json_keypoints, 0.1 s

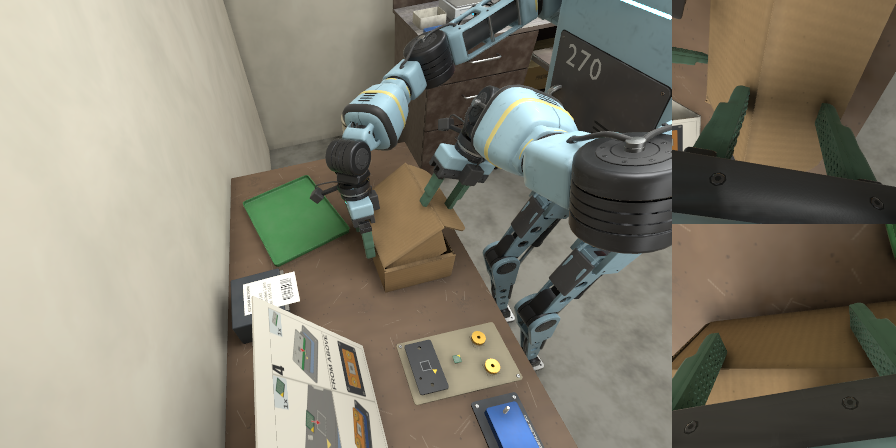R 546 6 862, -5 26 -96, 0 -97 -26, 100. L 387 30 960, 42 2 -91, -90 -3 -43, 54. Base. Camera 643 529 1505, -5 -67 -74, -97 19 -11
{"right": {"points": [551.9, -25.1, 978.0, 546.5, 63.9, 877.9, 546.4, -51.5, 846.7]}, "left": {"points": [336.1, 27.6, 1069.0, 353.5, 28.4, 944.6, 420.8, 31.0, 976.3]}, "base": [0.0, 0.0, 0.000]}

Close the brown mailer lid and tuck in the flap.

{"right": {"points": [552.8, -25.0, 977.6, 547.1, 64.1, 877.6, 546.8, -51.4, 846.3]}, "left": {"points": [349.2, 28.2, 1053.1, 375.4, 29.5, 931.7, 432.5, 31.7, 961.0]}, "base": [0.2, 0.0, 0.000]}
